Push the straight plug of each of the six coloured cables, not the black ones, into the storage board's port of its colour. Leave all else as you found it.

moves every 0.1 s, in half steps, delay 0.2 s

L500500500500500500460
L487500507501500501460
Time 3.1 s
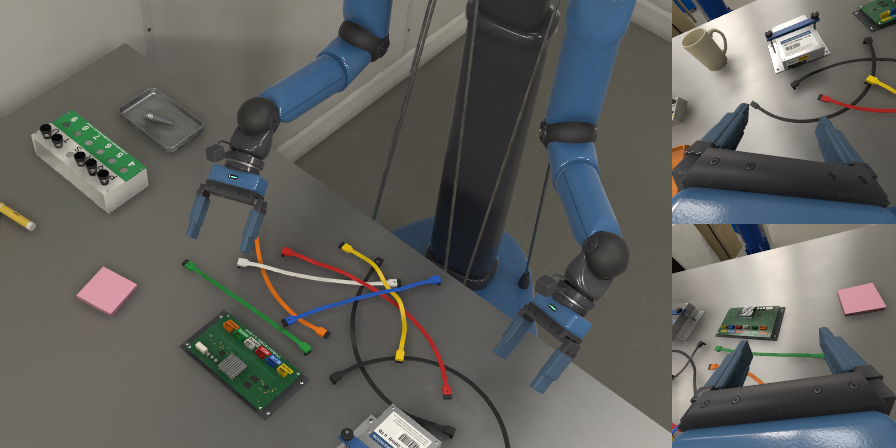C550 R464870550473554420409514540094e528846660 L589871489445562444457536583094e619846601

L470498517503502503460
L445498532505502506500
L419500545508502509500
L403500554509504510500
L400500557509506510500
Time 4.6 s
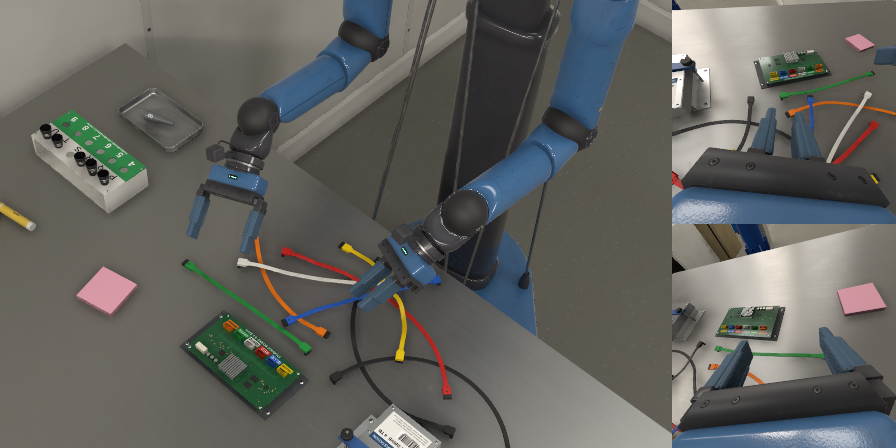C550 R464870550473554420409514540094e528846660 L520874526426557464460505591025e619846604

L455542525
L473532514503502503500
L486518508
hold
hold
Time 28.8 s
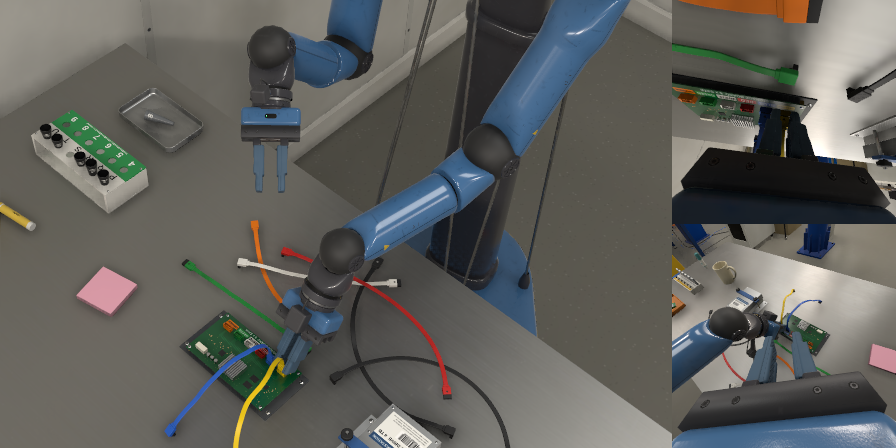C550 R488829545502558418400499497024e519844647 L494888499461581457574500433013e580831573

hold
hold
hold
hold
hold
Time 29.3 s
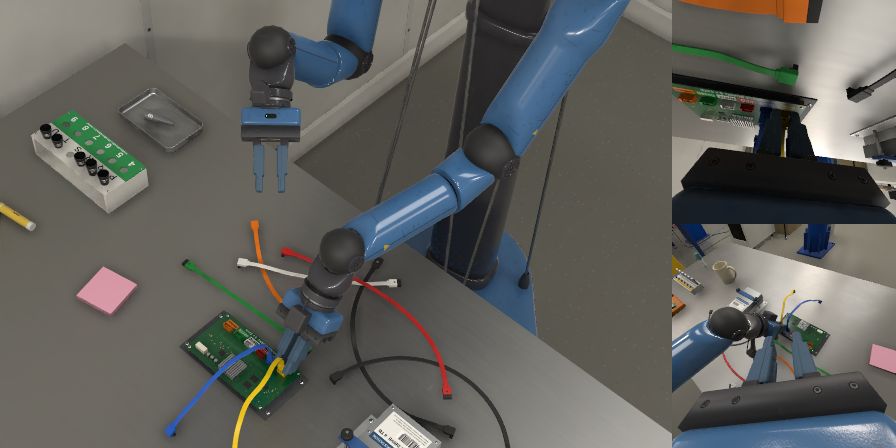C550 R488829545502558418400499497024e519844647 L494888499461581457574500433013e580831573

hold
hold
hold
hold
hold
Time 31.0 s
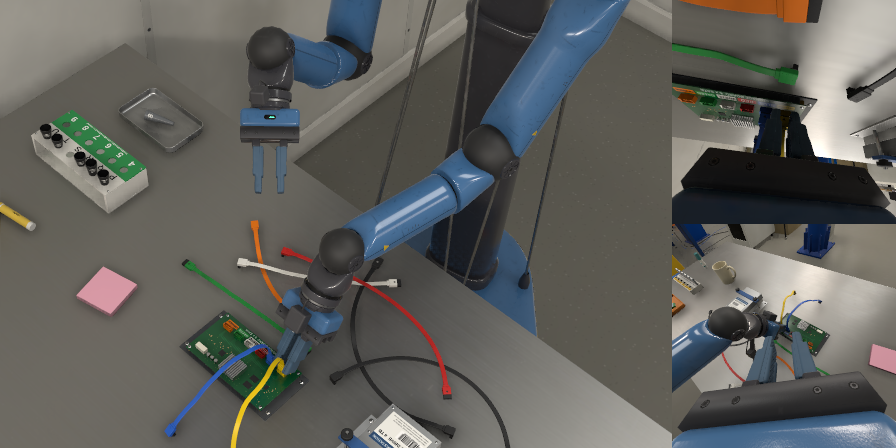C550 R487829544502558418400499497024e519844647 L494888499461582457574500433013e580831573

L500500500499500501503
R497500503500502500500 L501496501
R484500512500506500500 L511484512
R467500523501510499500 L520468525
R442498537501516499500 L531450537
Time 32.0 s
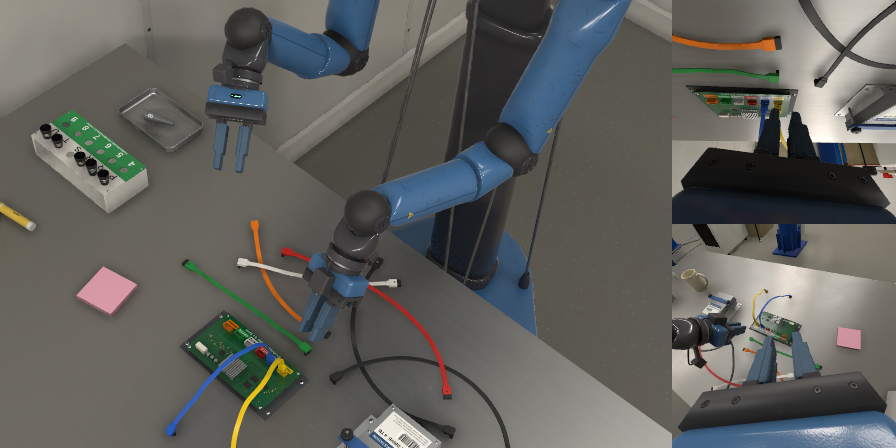C550 R465829559485559421402500518024e517844650 L510874508466581452557477421016e593839584

R423500546499522501500 L578496496457562433500
R438500539499518501500 L578496496460562430500
R458500528499512501500 L579496495463560428500
R472498517499508501500 L579498495466558425500
R487498507 L577498495468556424500
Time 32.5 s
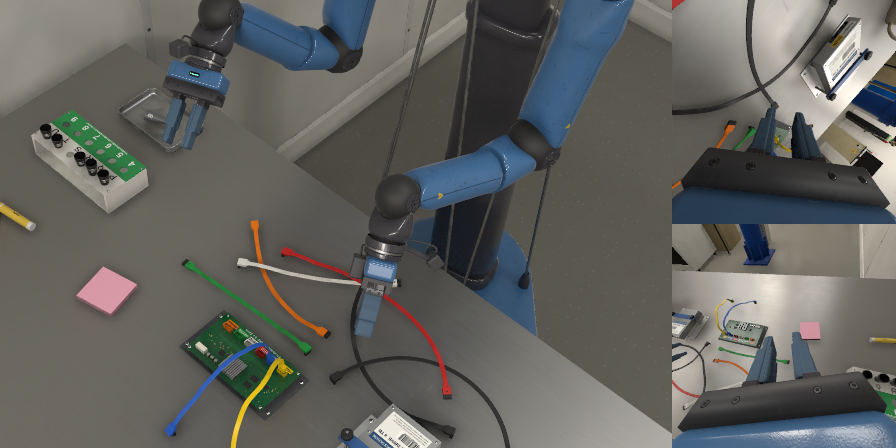C550 R446829570470557424407500536024e515844652 L531873508483575436477434428025e604844592

R497500503500502500500 L577498495472554422500
R500500500 L579504495475552420500
L577514495478550420500
L568534497483542429500
L557550497487532441500
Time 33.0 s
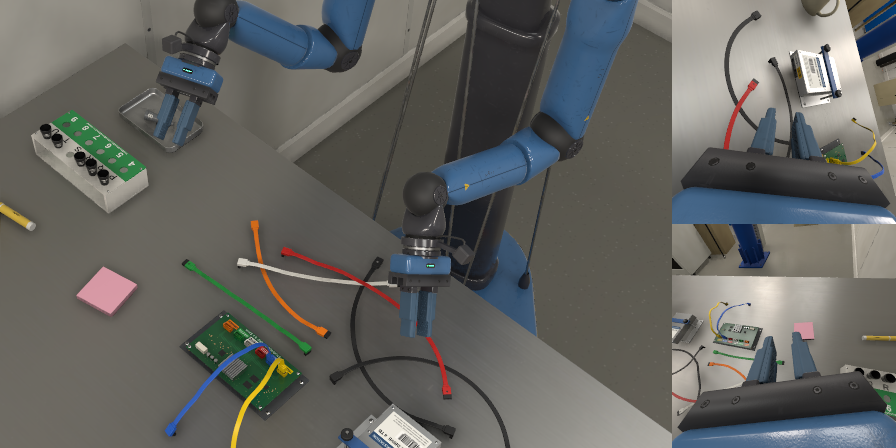C550 R444829571469557424407500538024e514844652 L551873506498565424413461469025e614845599

L540548499492520459500
L524534500495510477500
L510516499498504491500
L503504500
hold
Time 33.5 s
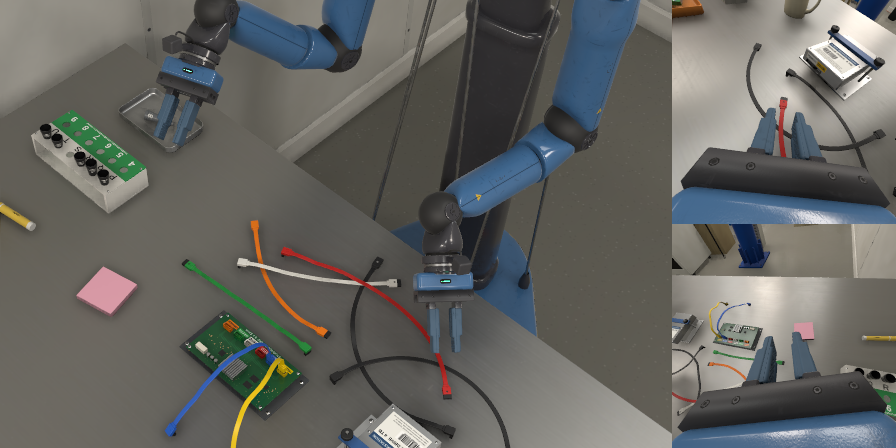C550 R444829571469557424407500538024e514844652 L563884506506557418400499493025e621846605

hold
L501506483
L501512463
L501516450
L501518448
L502522460
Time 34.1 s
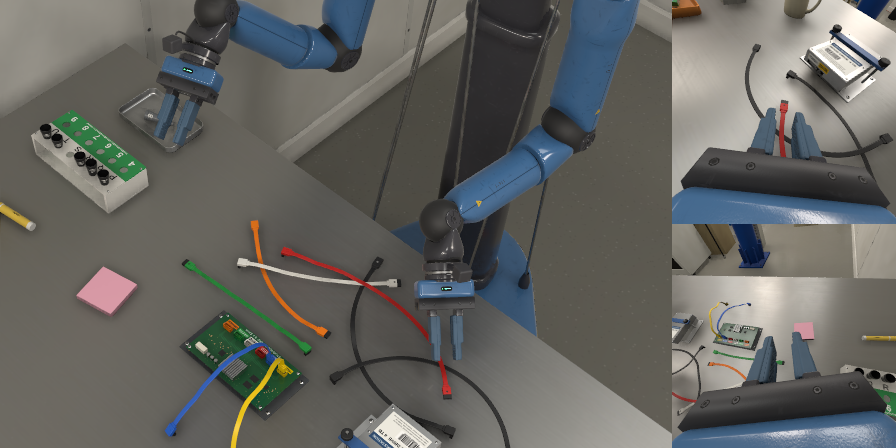C550 R444829571469557424407500538024e514844652 L563886502506557418400500493025e619846603

L502522476
L500516489
L500510497
hold
L500500500
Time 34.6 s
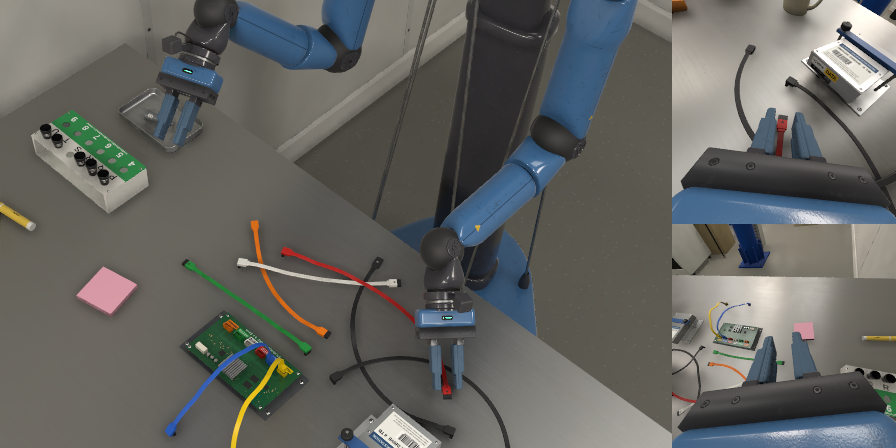C550 R444829571469557424407500538024e514844652 L563891492506557418400500493025e614845598

L500500500501500499475
hold
hold
hold
hold
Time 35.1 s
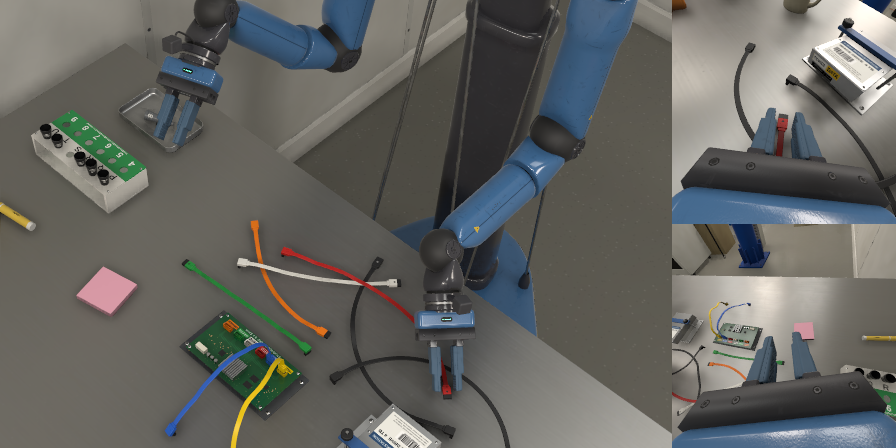C550 R444829571469557424407500538024e514844652 L563892492506558419400500493025e614845598

hold
hold
hold
L499476501
L496450504500500503500
L485424511500498506500
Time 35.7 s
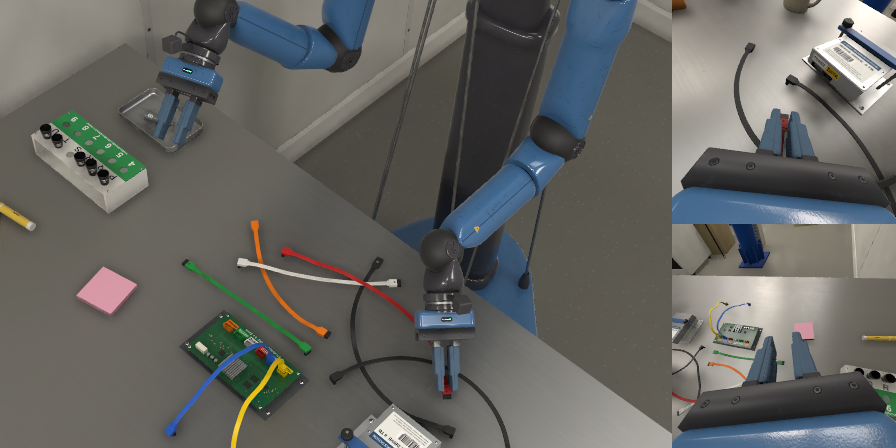C550 R444829571469557424407500538024e514844652 L563891492506558419400500493013e614845598

L475402517501496507500
L469390523502494509500
L465386524502494511500
L462382524502494511500
L464384525502494511500
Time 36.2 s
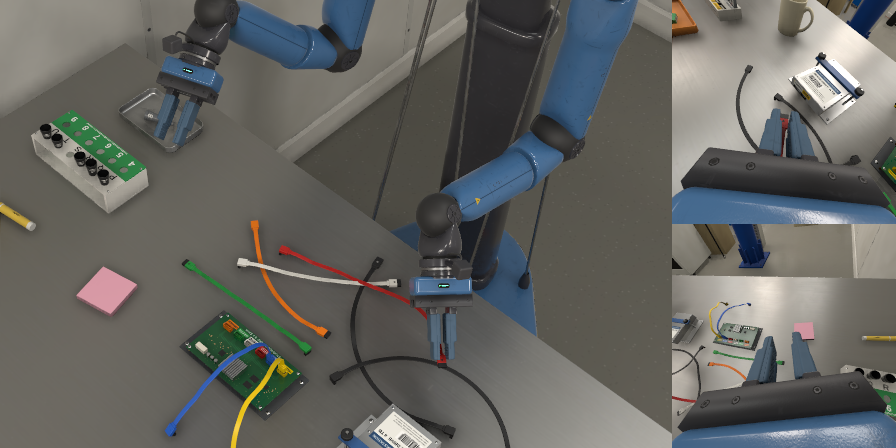C550 R444829571469557424407500538024e514844652 L558866497505559419401493489013e612845597

L459386530499494514500
L452388533497494517500
L443394539496494522500
L437400544495494527500
L433406548490494531500
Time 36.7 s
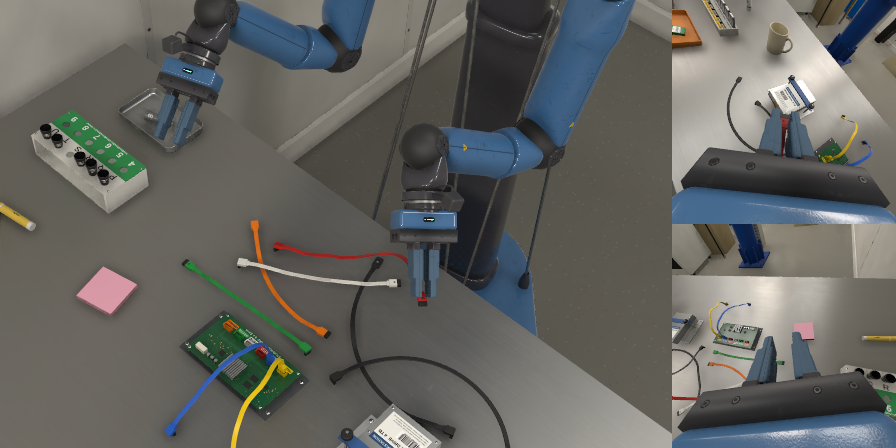C550 R444829571469557424407500538024e514844652 L546834505500559419403479485013e600843590

L427412551489496532500
L426416552489498535500
L426416552489498535500
L424416554489498535500
L424418554493496539500
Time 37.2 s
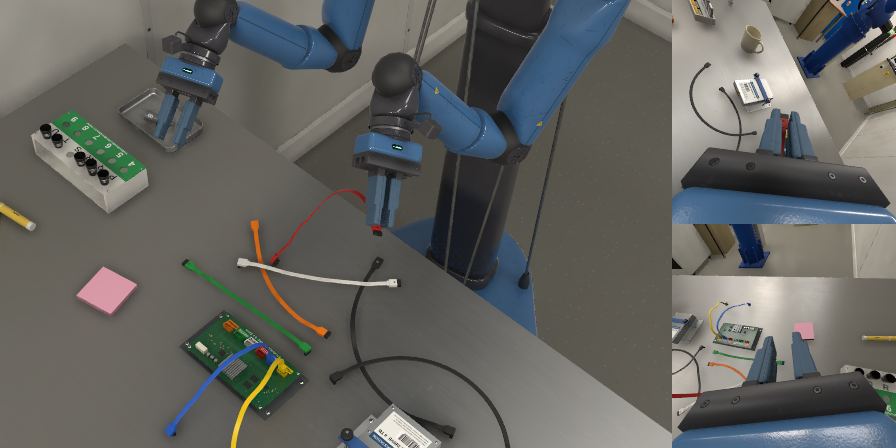C550 R444829571469557424407500538024e514844652 L526809519487549414415449484013e584837590

L422426545504492551500
L421440532517486566500
L436474507535478574500
L455506484548472576500
L470526468557466573500
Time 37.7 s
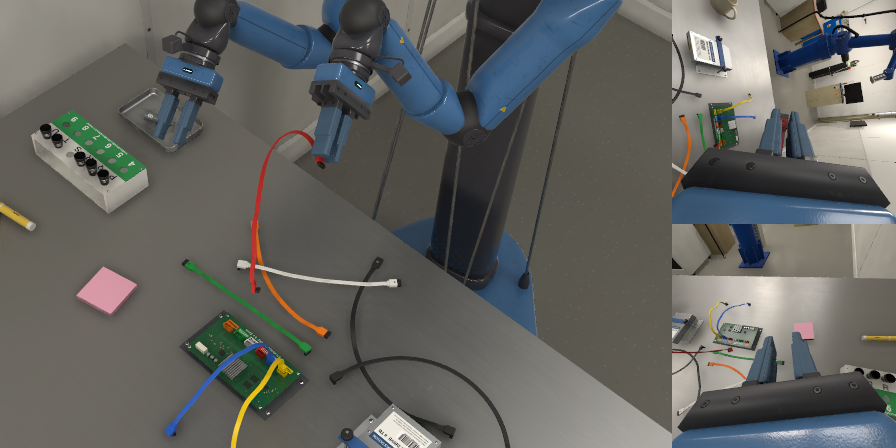C550 R444829571469557424407500538024e514844652 L506791531475541413446419477013e569830592

L476534462562462570500
L477536464564458566500
L476536465565454562500
L474540466566452556500
L474550466564450552500
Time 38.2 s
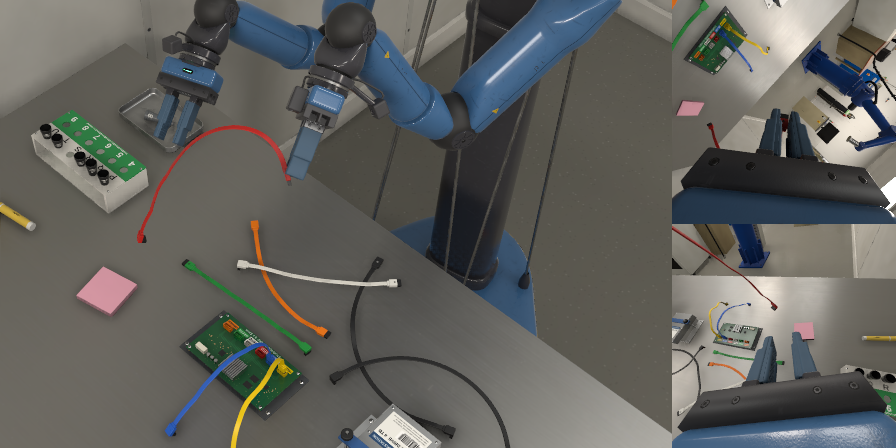C550 R444829571469557424407500538024e514844652 L497797523466563431520433429013e563823582

L479572468556454540500
L483592472546462529500
L489602483529478517500
L495606491513490505500
L496608496
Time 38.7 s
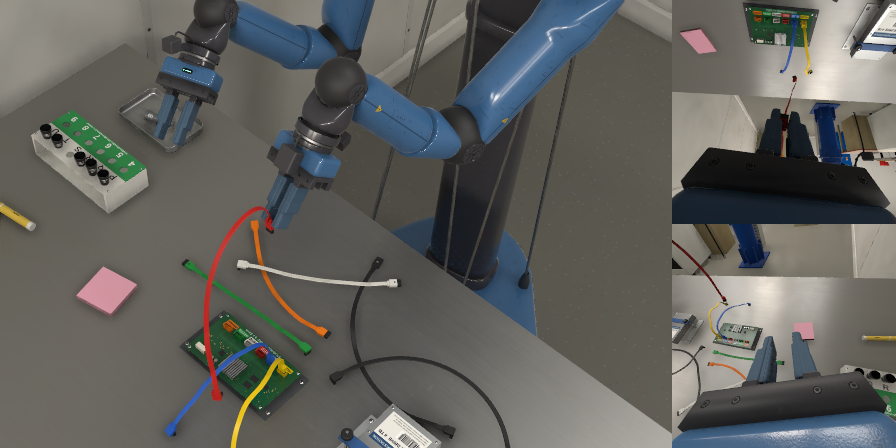C550 R444829571469557424407500538024e514844652 L490815514460580455571495429013e565820571

L496608498501500499500
L497608497
L496608496501500499500
L497608497501500499500
L497606497500502497500
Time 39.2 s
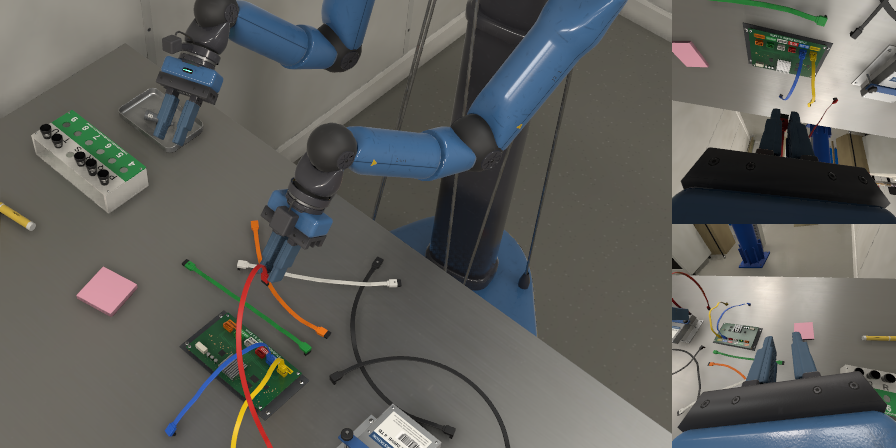C550 R444829571469557424407500538024e514844652 L488848512461582459574501433013e575829576

L497602497500502497500
L496594496500500497500
L496578496
L495558494
L496542493500500500500
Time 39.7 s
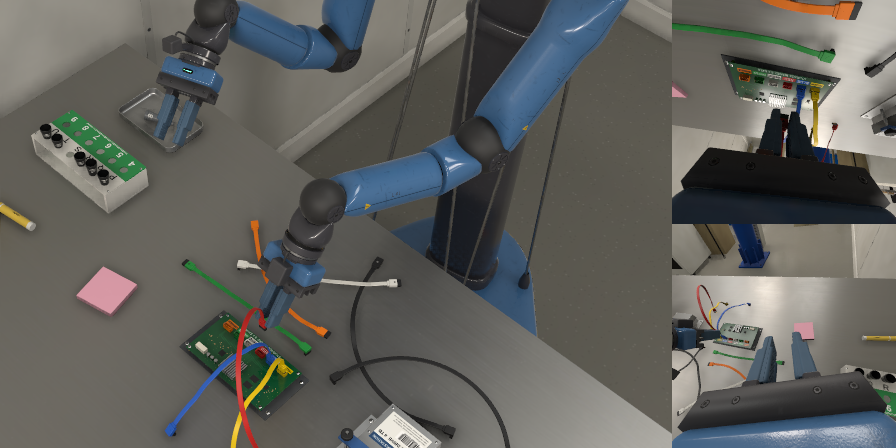C550 R444829571469557424407500538024e514844652 L487874511463584460574500433013e576830577

L496530493
L497516497
hold
hold
hold
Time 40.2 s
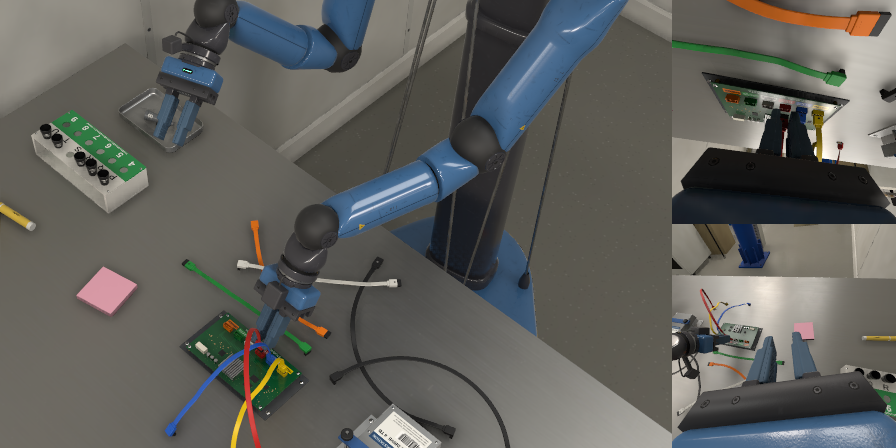C550 R444829571469557424407500538024e514844652 L486885509463584460574500433013e574829575

hold
hold
hold
hold
hold
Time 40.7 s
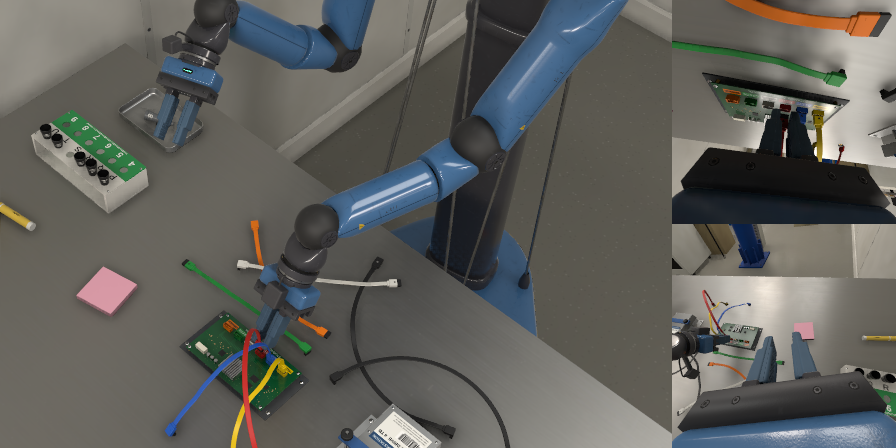C550 R444829571469557424407500538024e514844652 L486885509463584460574500433013e575829575

hold
hold
hold
hold
hold
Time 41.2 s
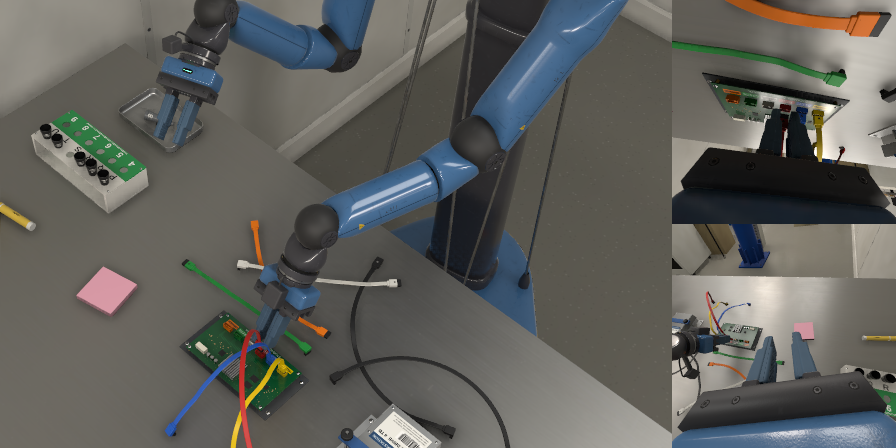C550 R444829571469557424407500538024e514844652 L486885509463584460574500433013e575829575

L501504501499502501500
L503508500498502504500
L503508500
L500508500
L500512500
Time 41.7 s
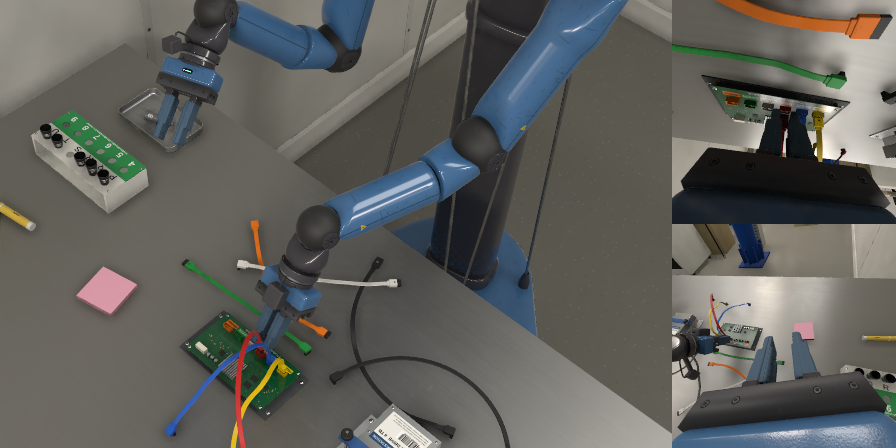C550 R444829571469557424407500538024e514844652 L486886509462583459574501432013e575829576

L501514501
L503518503
L503524503
L503528503
L504532504
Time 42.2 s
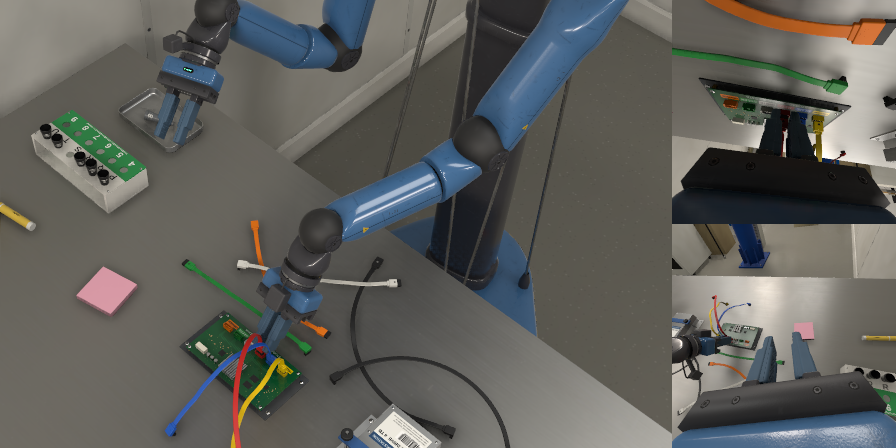C550 R444829572469557424407500538024e514844652 L486887509461582458574501432013e576830576

hold
hold
L503516503
L501508501
L501506501
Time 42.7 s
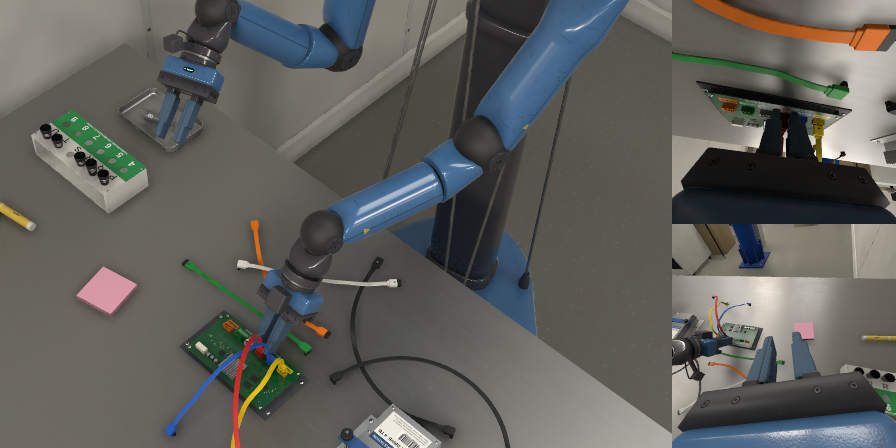C550 R444829572469557424407500538024e514844652 L486889509460581458574501433013e576830576

hold
hold
L500500500
L500496500
L500496500500500500500
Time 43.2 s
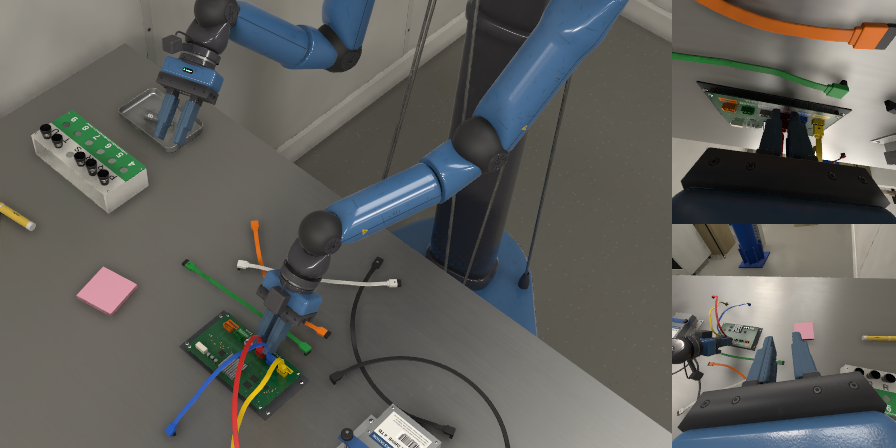C550 R444829571469557424407500538024e514844652 L486889509461582459574501432013e575829576

hold
hold
L500498500499500501510
L500500500500500500503
R504502499503498500500 L501496501
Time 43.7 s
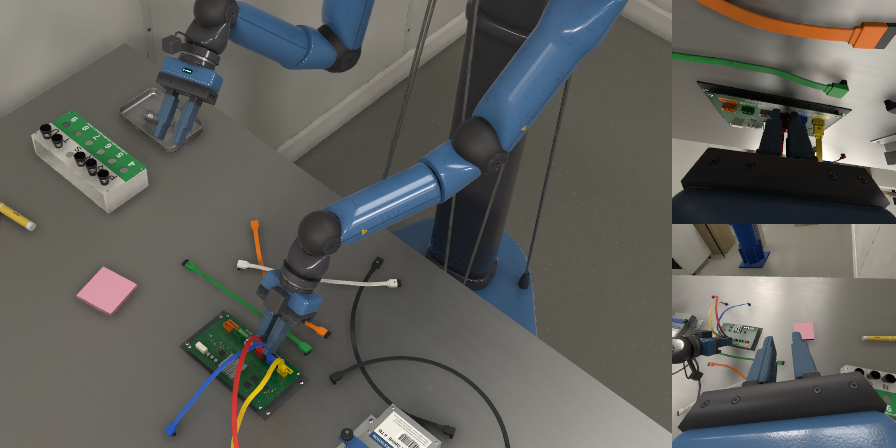C550 R444829571469557424407500538024e514844652 L486889509462583459574501432013e575829576

R523512495510490502500 L511484512
R546524490517478503500 L523466525
R574540483522462504500 L535446535500498503500
R597552476528448504500 L544434539505490509509
R607556475528440504500 L543442520522464526500
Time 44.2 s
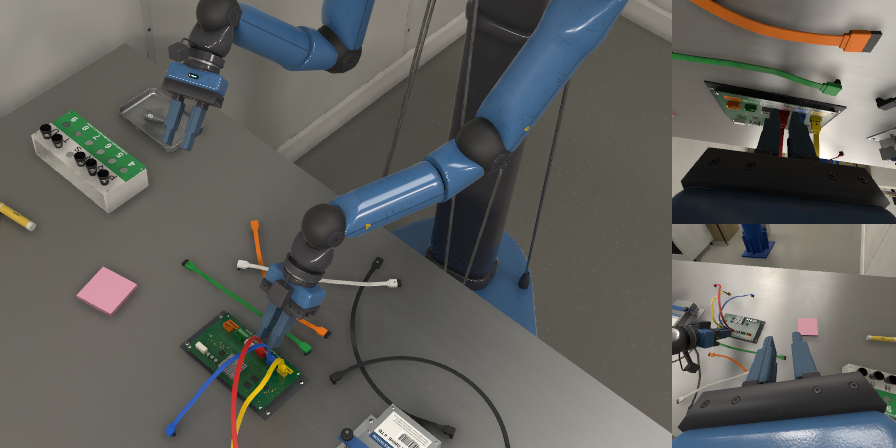C550 R451833569477564426404495526024e515844651 L489883513461583459574501433016e581834580

R607560475524436502500 L537454499536438545500
R606562473518434499500 L532466484545428551500
R607560472513432496500 L529470479549426553500
R609560473507432493500 L529470479552426553500
R609558473500432492500 L529472481555428553500
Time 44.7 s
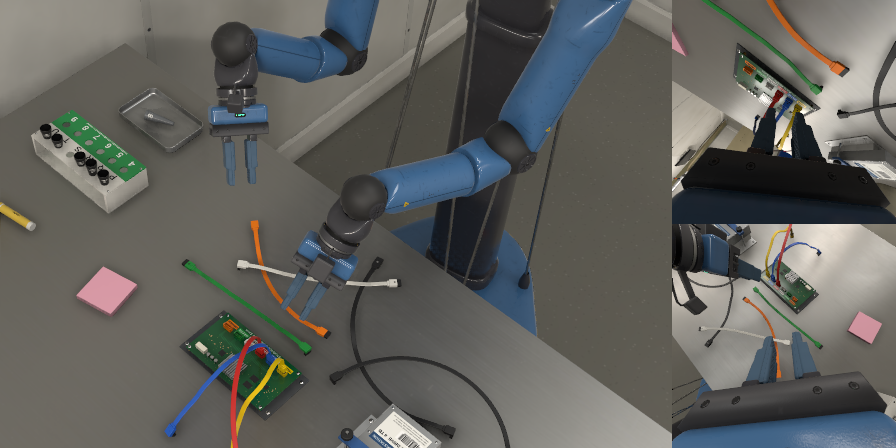C550 R481850562515579440406492466024e517844649 L500869515452579461588544479025e592839583

R609558473493432487500 L528470480556430552500
R607560475489434485500 L529470479557432550500
R604564474487436482500 L529470479560434551500
R597568476489438480500 L529472479563436551500
R583568478494444479500 L529472479566438551500
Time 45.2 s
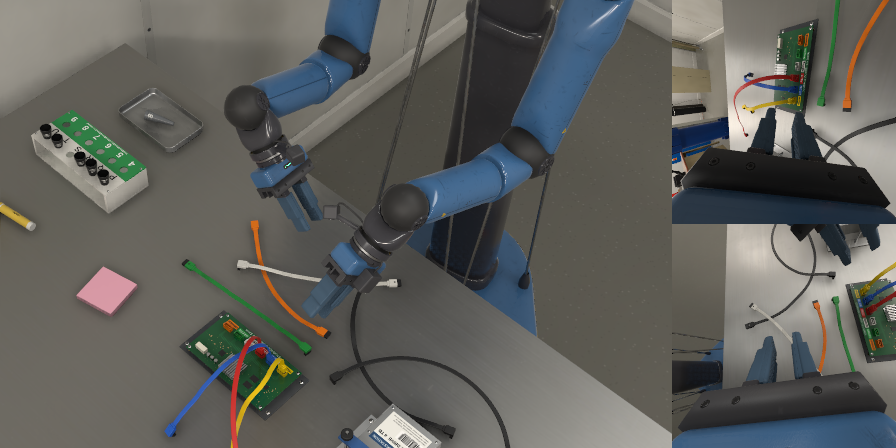C550 R511867555556573461446497416024e518843643 L508861509439571464542567561025e600841584

R567564481497452479500 L528472480567440549500
R546548488499466484500 L525474483562448544500
R527530494500478489500 L522476485554456538500
R511514498 L515484489540468526500
L509490495526480517500
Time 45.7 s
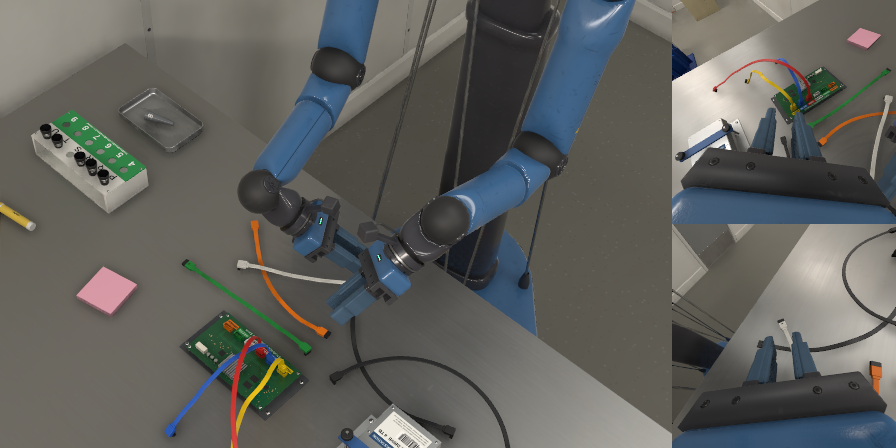C550 R530883551580560490487500401024e514839629 L516853503427560467473519594025e605842584

R499500501500500500500 L506494497512490508500
hold
hold
hold
R517506498
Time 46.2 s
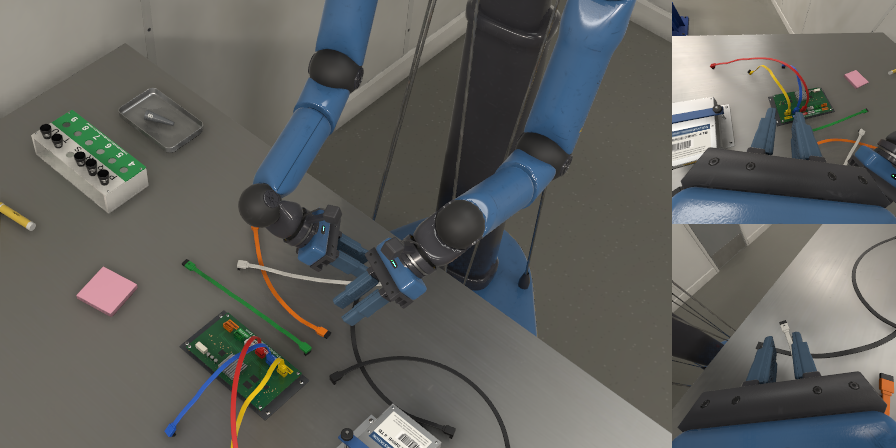C550 R530884551581558492490500401024e514838628 L518852502425558467460500592025e605842584

R537512496501498501500
R550516495
R551518494500498500500
R540520496
R523522498
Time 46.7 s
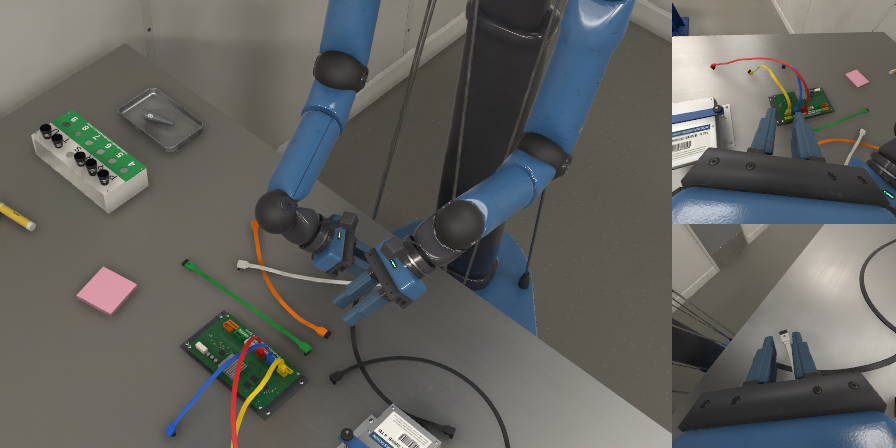C550 R539887550581559493491501400024e516839628 L517852502425558467460500592025e605842584

R510518499
R503510500500500500475
R500504500
R500502500
hold
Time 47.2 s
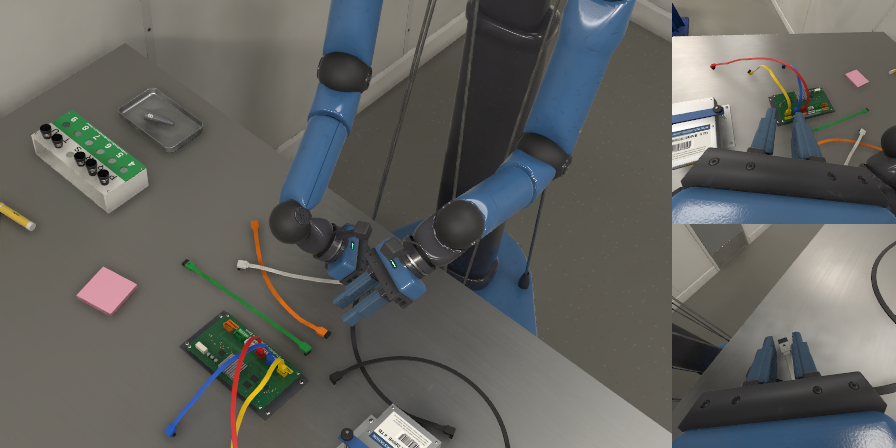C550 R543892549581558494492501400024e518839628 L517852502425558467460500592025e605842584

hold
hold
R500494500
R500474500499502501500
R496450501496504501500
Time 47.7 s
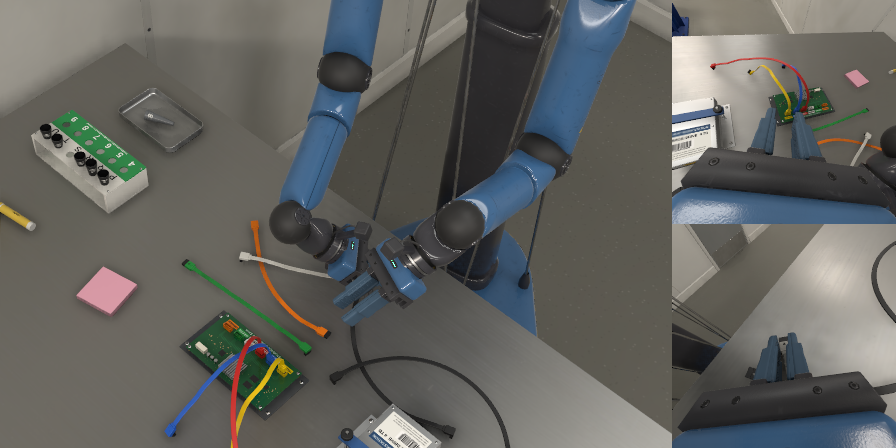C550 R543892549581559493492500400013e518839627 L517852502425558467460500592025e605842584

R484422501487508504500
R472398502478516509500
R462386503473520512500
R456382503468520513500
R446386501464518514500
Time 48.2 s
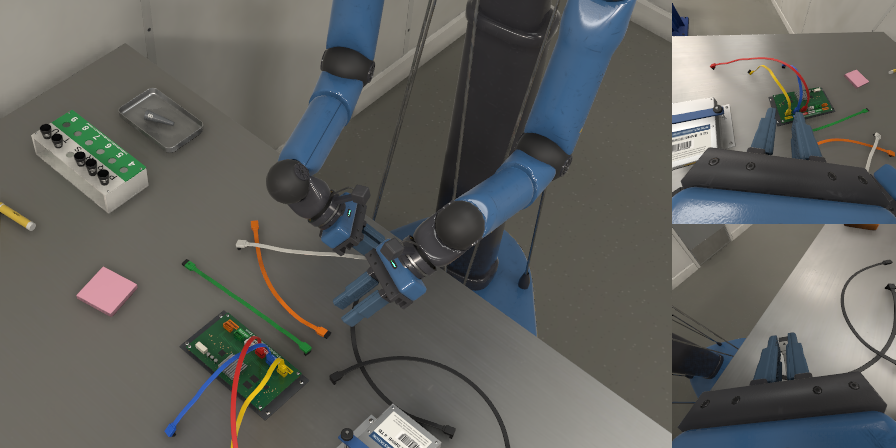C550 R537868549575562475481484403013e520842639 L517852502425558467460500592025e605842584

R436392499462514518500
R426396500459512524500
R418404497458510534500
R410426482461504552500
R404452464469496572500
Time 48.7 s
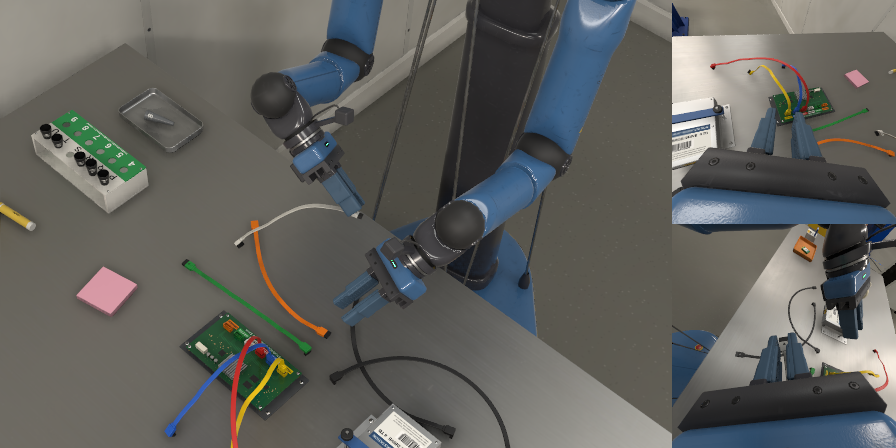C550 R519839549556560443476445420013e519844644 L517852502425558467460500592025e605842584

R413492444485486587500
R426528429502480596500
R437550422517476598500
R442560423527474597500
R445568426530472592500
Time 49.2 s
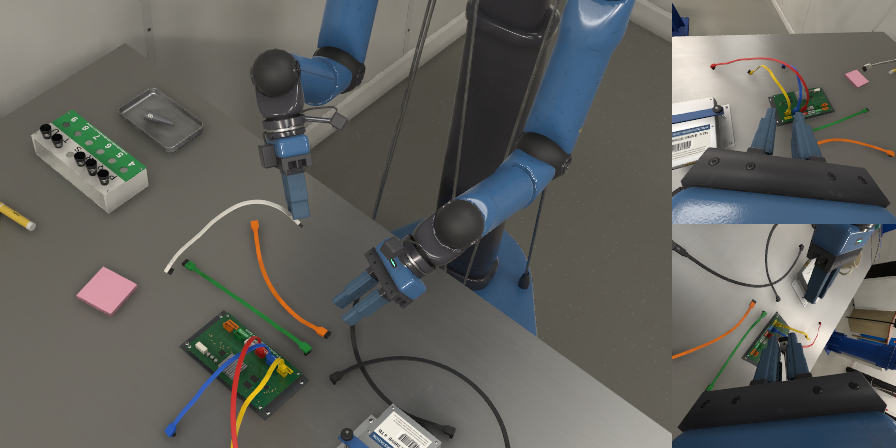C550 R497839533507580441539443428013e515839628 L517852502425558467460500592025e605842584

R448578431531474580500
R458590449525482559500
R470598465517488536500
R480602478508494517500
R488600487503498506500
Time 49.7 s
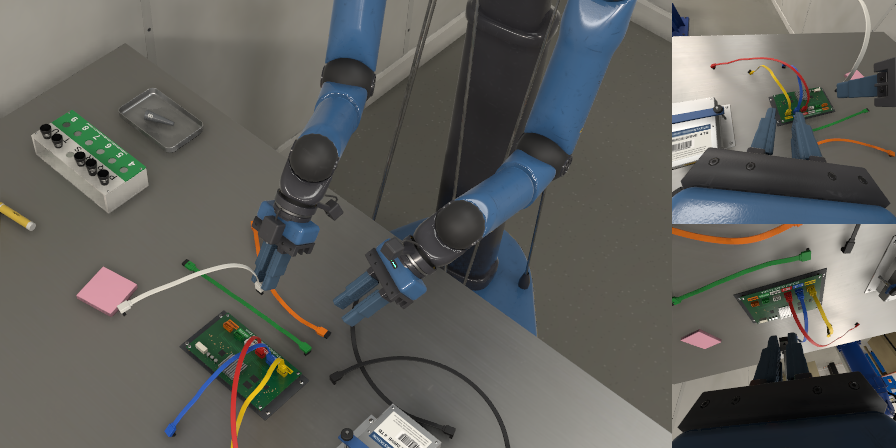C550 R485859518465584458573495431013e519834618 L518852502425558467460500592025e605842584

R492584491
R492564491
R493548493
R495534494
R497518497
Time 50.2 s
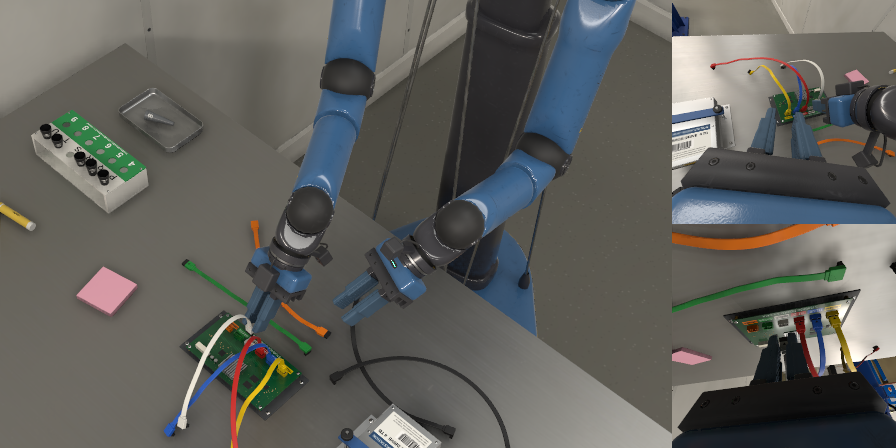C550 R481881514462583459574501432013e519834617 L517852502425558467460500592025e605842584

hold
hold
hold
hold
R501502501497498500500
